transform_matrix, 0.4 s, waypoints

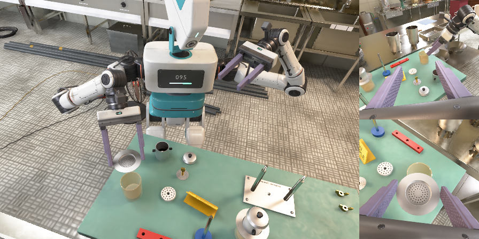R 534 -195 118, 63 14 -77, 22 -98 0, 91. L 351 151 302, 59 -73 -34, -77 -63 2, 70. Base. Camera 951 -73 699, -72 7 -69, 5 100 5
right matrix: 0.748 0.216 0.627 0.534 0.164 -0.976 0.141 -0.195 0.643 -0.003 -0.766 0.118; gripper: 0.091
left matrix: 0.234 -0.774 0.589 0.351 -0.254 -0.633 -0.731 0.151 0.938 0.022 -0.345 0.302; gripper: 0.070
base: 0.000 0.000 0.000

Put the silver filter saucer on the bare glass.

right matrix: 0.747 0.218 0.628 0.581 0.166 -0.976 0.142 -0.183 0.644 -0.002 -0.765 0.109; gripper: 0.077
